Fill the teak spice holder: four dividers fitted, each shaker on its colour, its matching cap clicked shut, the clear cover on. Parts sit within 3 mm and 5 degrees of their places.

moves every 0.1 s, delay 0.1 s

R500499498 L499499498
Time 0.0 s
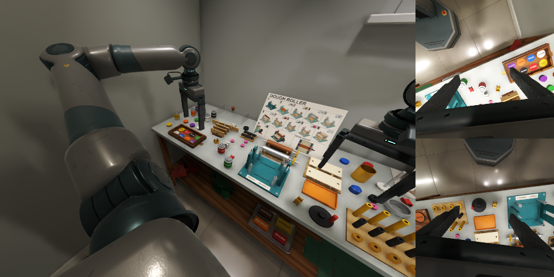C538 R603587311500600500442500581128e632532232 L484586391500600500442500581128e405520358 E555538

B502504497
B506513490
B513525481
B519536473
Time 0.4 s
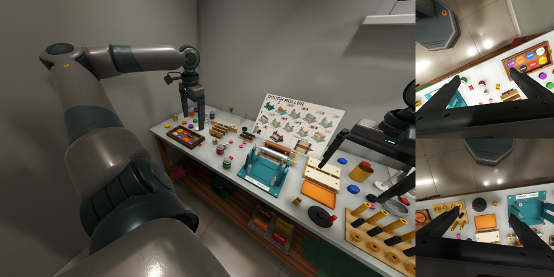C538 R603586312500600500442500581128e632532234 L484585392500600500442500581128e404520358 E555538

B524545466
L500501502 B527551462
R499499499 B528553460
B528551460
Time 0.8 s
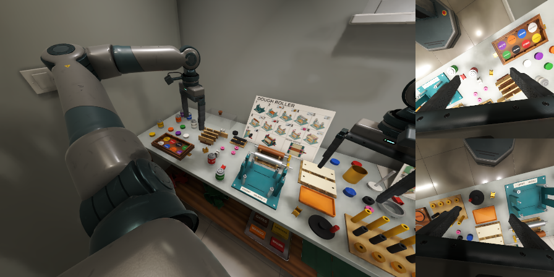C538 R603587312500600500442500581128e633532231 L484586392500600500442500581128e404520354 E555538

B526547463
B522540469
B516531476
B510519485
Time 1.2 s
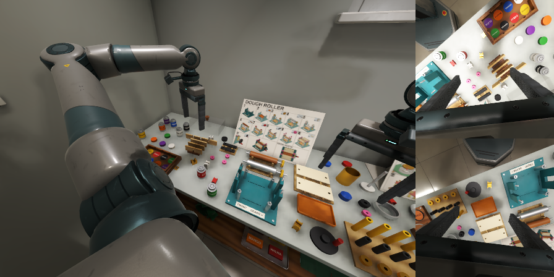C538 R603587311500600499442500581128e633532230 L484586391500600499442500581128e404520354 E555538

B504508494
hold
hold
hold
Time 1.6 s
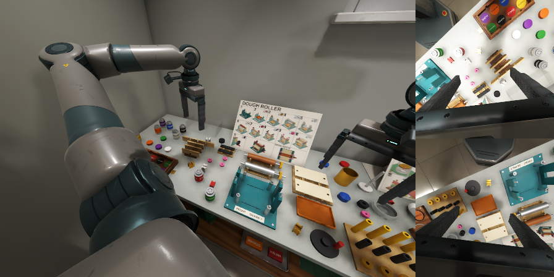C538 R603586311500600500442500581128e633532232 L484586391500600500442500581128e405520358 E555538

hold
hold
hold
hold
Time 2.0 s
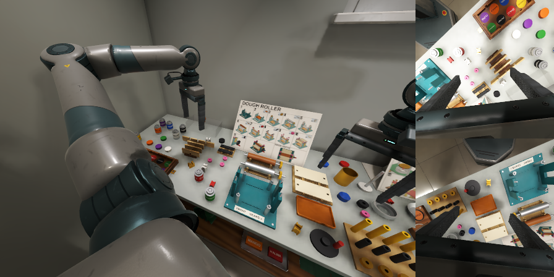C538 R603587311500600500442500581128e632532232 L484586391500600500442500581128e405520358 E555538

hold
hold
hold
L500510508500507498460
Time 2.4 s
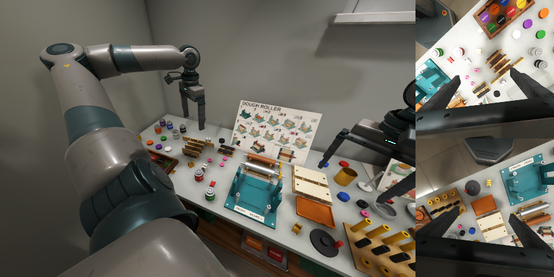C538 R603587311500600500442500581128e632532233 L484586391500600500442500581128e405520358 E555538

L500520517501514496460
L501530524501520494460
L501534528501523494460
L501535529501524493460
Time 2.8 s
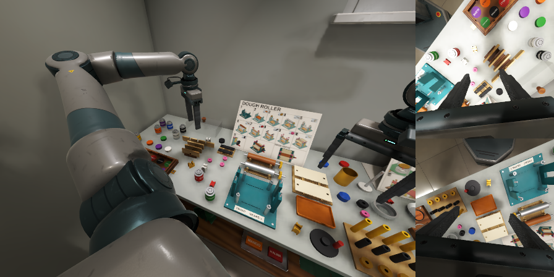C538 R603587311500600500442500581128e632532233 L484593397505600500455502589061e404524359 E555538

L501535530502524493475
L501536530502524493500
L500536530502524493500
L501536529502524493500
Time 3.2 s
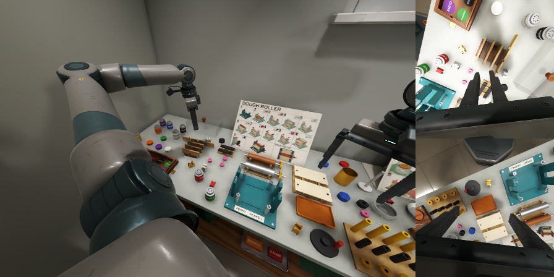C538 R603587311500600500442500581128e632532232 L485605407512599498481504598024e404531362 E555538

L501536529502524493500
L501536529502524493500
L500536528502524493500
L500537526502524493500
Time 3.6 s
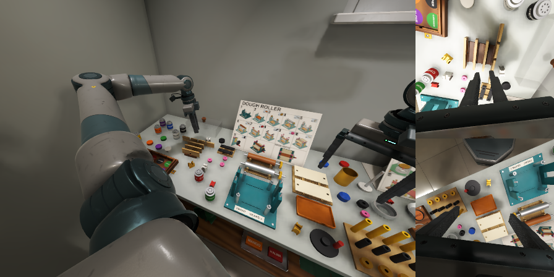C538 R603587311500600500442500581128e632532232 L485617417519598494509504600024e407539365 E555538

L500537522502523494500
L500534515502517495500
L500529508502510497500
L500518502
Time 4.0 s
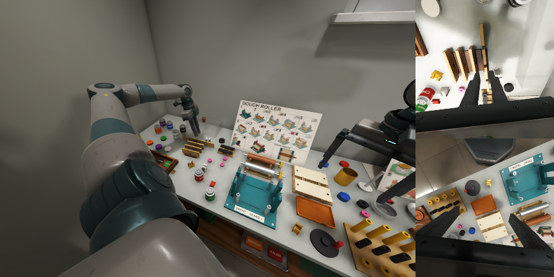C538 R603587311500600500442500581128e632532232 L485629424524597490532501595024e411548369 E555538

L500509499
hold
hold
hold
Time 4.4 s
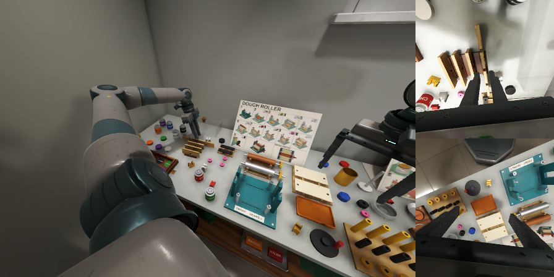C538 R603587311500600500442500581128e632532232 L485633425525596491534500594024e411550370 E555538

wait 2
L499497498
L499497497
hold
L500498498
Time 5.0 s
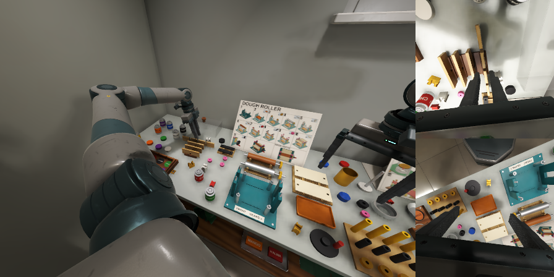C538 R603587311500600500442500581128e632532232 L485633424525597491534500594024e411550369 E555538

hold
L500498499
hold
L500499499
L500505499
L500513499
L499521499
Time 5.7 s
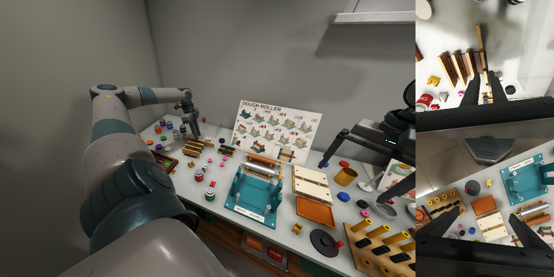C538 R603587311500600500442500581128e632532232 L485634424525596491534500594024e411550370 E555538

L499524499
L499522499
L500517499
L500510499
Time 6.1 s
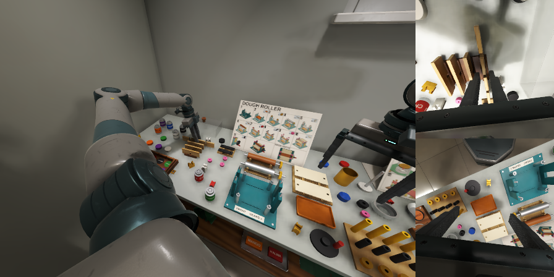C538 R603587311500600500442500581128e632532232 L485641424525596491534500594024e412552370 E555538

hold
hold
hold
hold
L499499499501501500476
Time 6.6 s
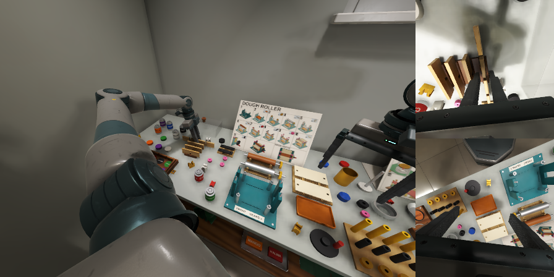C538 R603587311500600500442500581128e632532232 L485643425525596491534500594024e413554371 E555538

hold
hold
L500498498500500500500
L500492498
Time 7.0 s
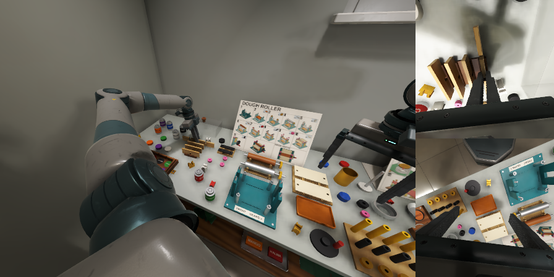C538 R603587311500600500442500581128e632532232 L485644425525597491535499594007e413553370 E555538

L500479498
L498464498
L494450495
L484447488500501500500
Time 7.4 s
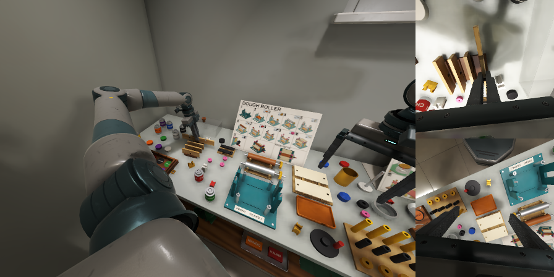C538 R603587311500600500442500581128e632532232 L485637424524597491535500594007e412551370 E555538

L469455478
L456467469499502499500
L447480463499502499500
L443489460499502499500
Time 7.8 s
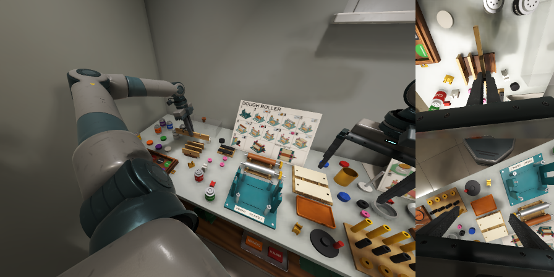C538 R603587311500600500442500581128e632532232 L475623418525597491536499593007e405536363 E555538

L441495458499502499500
L440497458499502499500
L439498458
L439498458499502499500
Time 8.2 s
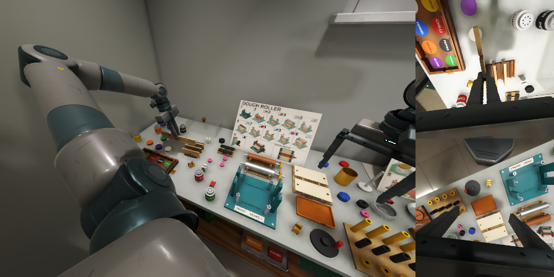C538 R603587311500600500442500581128e632532232 L456622405526596490538499592007e396521350 E555538

L440498459
L441500459499502500500
L443504460499502500500
L449512464499502500500e483496469
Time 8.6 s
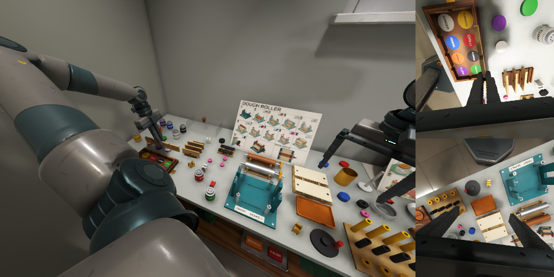C538 R603587311500600500442500581128e633532232 L437622392526596489540499592007e387514335 E555538

L462522473
L476529482499501500500
L488530491
L495524496500501500500
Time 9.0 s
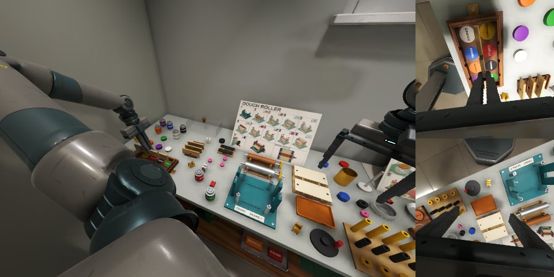C538 R603587312500600500442500581128e633532233 L425629384527596488541500591007e382514327 E555538

L498514498
hold
hold
L500499498
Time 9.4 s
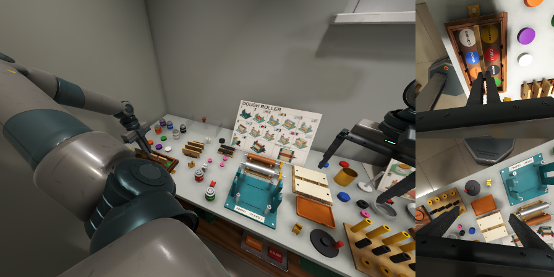C538 R603587311500600500442500581128e633532232 L424634383527596488542500591007e382517328 E555538

hold
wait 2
L501501498500499500500
L501503498
L501504498
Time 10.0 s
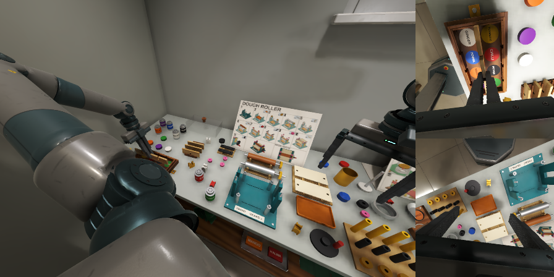C538 R603587312500600500442500581128e633532233 L424635383527596488542500591007e382517329 E555538

L501504499
L501504499
L500503499
L498502499
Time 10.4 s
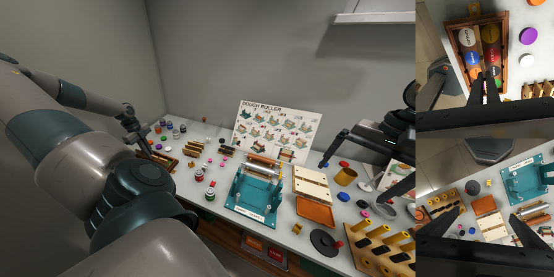C538 R603587312500600500442500581128e633532233 L424637383527596488541500591007e382518329 E555538

L497501500
hold
L499500499
L500501499501500501500
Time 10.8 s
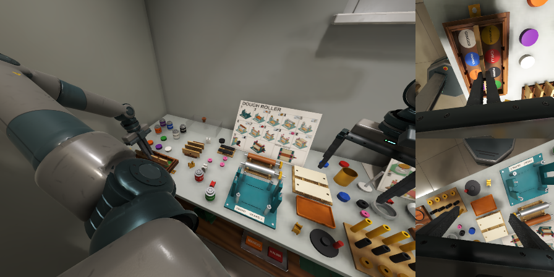C538 R603587312500600500442500581128e633532233 L424637383527596488541500591007e382519330 E555538

L500502499501500502500
L500502498501500503500
L500502498
hold
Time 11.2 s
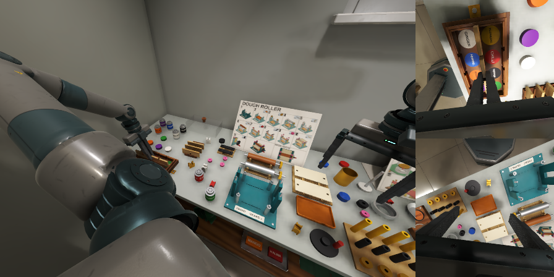C538 R603587312500600500442500581128e633532233 L424638383525596489541500591007e383518330 E555538

L500500499
L500499499501500500500
hold
hold
hold
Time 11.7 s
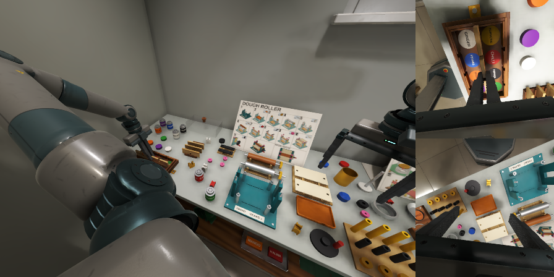C538 R603587311500600500442500581128e633532233 L424639383524596489541500591007e383518331 E555538

L500503498
L500507498
L501510498
L500510499
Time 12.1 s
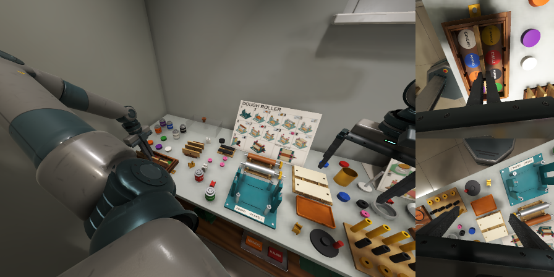C538 R603587312500600500442500581128e633532233 L424640383524596489541500591007e383518331 E555538

L500509499
L500507499
hold
hold
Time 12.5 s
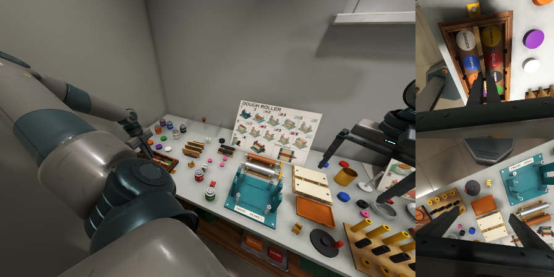C538 R603587312500600500442500581128e633532233 L424643383524596489541500591007e383520333 E555538

hold
hold
L500499499
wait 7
L500499499500500500517
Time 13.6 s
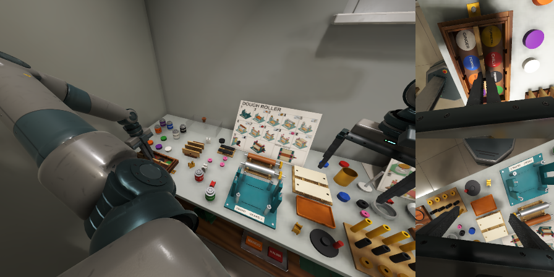C538 R603587312500600500442500581128e633532233 L424643383524596489541500591007e383520333 E555538

hold
hold
hold
L499496498
L499485498
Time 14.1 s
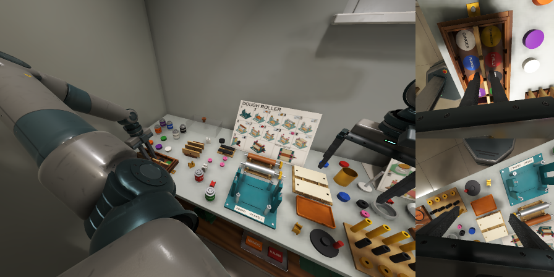C538 R603587311500600500442500581128e633532233 L424643383524596489541500591024e383520333 E555538

L502472499
L510460504501499502500
L521456510502499504500
L536464518502498505500
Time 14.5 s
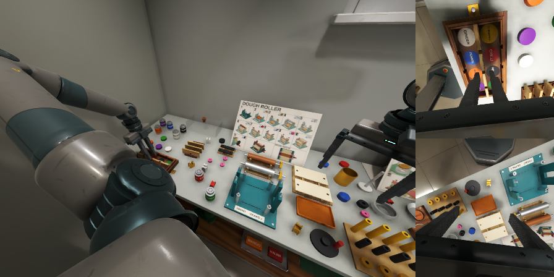C538 R603587311500600500442500581128e633532233 L426634384523597490541500591024e383517330 E555538

L550476524502498506500
L558489528502498506500e530498542
L562496530503498506500
L563499530503498506500
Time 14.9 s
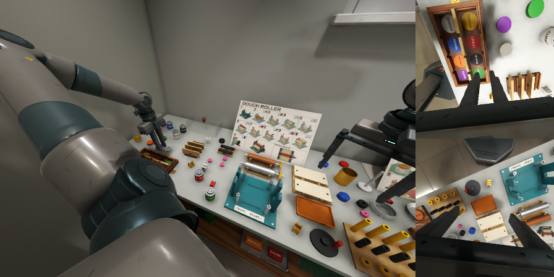C538 R603587312500600500442500581128e632532233 L441627392516598492539501592024e390512337 E555538

L563499530503498506500
L563499530504498506500
L563499530504498506500
L562500530504498506500
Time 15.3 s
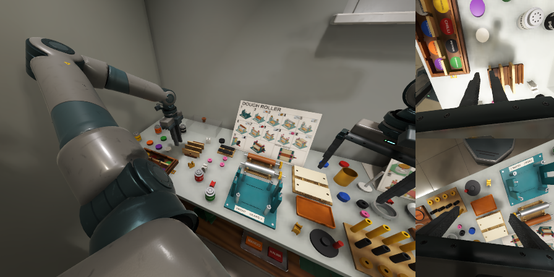C538 R603587311500600500442500581128e632532232 L462627403508600496537501593024e400517352 E555538

L560502529503498505500
L553506526503498505500
L543510521503498504500
L527516513
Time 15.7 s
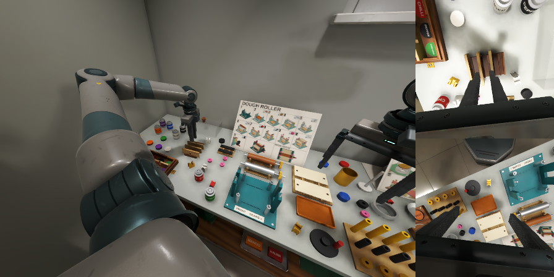C538 R603587311500600500442500581128e632532232 L481628412502600498536501593024e409537366 E555538

L513518506
L504514501
hold
hold
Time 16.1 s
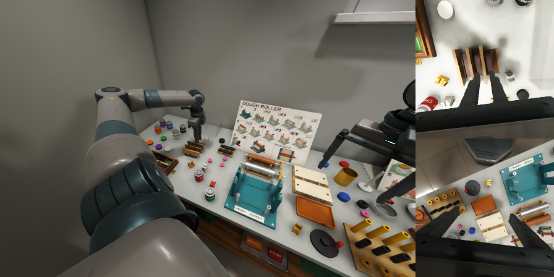C538 R603587311500600500442500581128e632532232 L486634415500600500535500594024e413553371 E555538

hold
hold
L499500498
L499506498
L499513498500499501500
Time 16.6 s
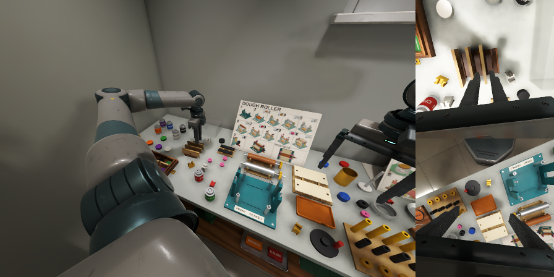C538 R603587311500600500442500581128e632532232 L486634415500600500535500594024e413553371 E555538

L499520498
L499523499
L499521499
L500516499
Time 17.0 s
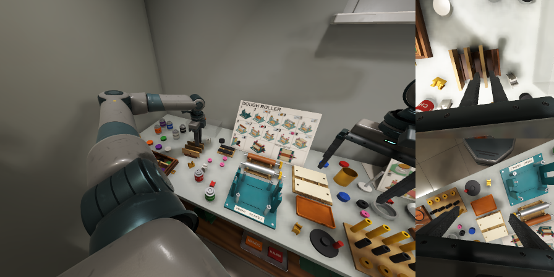C538 R603587311500600500442500581128e632532232 L486640415500600500534500594024e414556372 E555538

L500509499
hold
hold
hold
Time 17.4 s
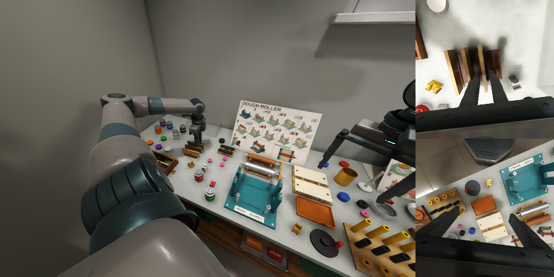C538 R603587311500600500442500581128e632532232 L486645415500600500534500594024e415559372 E555538

hold
L499499498500501500476
hold
hold
hold
